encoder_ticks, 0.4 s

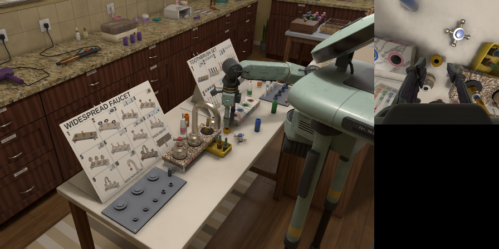R joints 67 104 -68 125 -66 99 33, 582 -6 924, 0 0 -100, -50 87 0, 48. Torso joints 580. Base. Camera -210 918 1664, 64 -55 -54, -65 -76 0
2810,3235,1272,3471,1301,3172,2421,48,580,0,0,2048

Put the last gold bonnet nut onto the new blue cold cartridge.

2815,3205,1218,3505,1248,3139,2423,48,580,0,0,2048
